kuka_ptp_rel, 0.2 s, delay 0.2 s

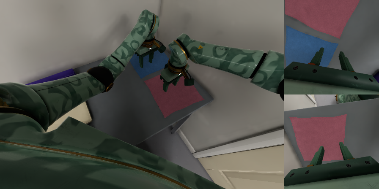R joints 89 2 -102 74 -122 91 -12, 477 34 111, 1 -1 -100, -85 52 -1, 50. L joints 53 6 -19 67 143 143 19, 575 196 109, -1 0 -100, -86 52 1, 50. Torso joints 357. Base. Camera 122 26 578, 48 20 -86, 39 -92 0

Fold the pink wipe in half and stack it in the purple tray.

R: PTP_REL {A1 -0.02, A2 -0.11, A3 -0.01, A4 -0.21, A5 0.03, A6 0.01, A7 -0.10}
L: PTP_REL {A1 0.03, A2 -0.03, A3 0.10, A4 -0.15, A5 0.04, A6 -0.14, A7 -0.01}
SET_base({forward -1.4, left -2.4, turn_left -3.38})
